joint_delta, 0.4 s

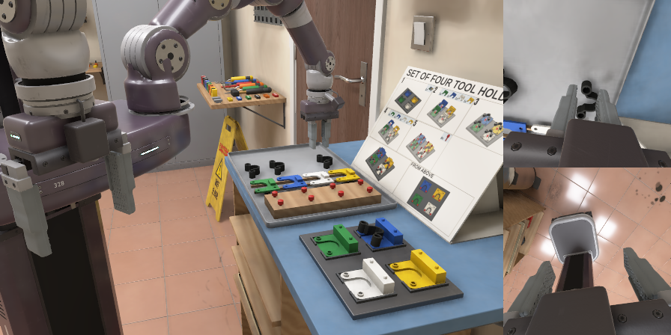R joints -6 -4 21 128 0 35 6, 311 -158 230, 0 0 -100, 0 -100 0, 94. L joints 77 50 20 72 1 37 62, 170 654 58, 1 0 -100, 65 76 0, 28. Torso joints 781. Base. Camera 706 -377 444, -56 74 -37, 81 59 -4

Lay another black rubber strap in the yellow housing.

R499500500500500500501500 L499507502497499493501500 B500500500
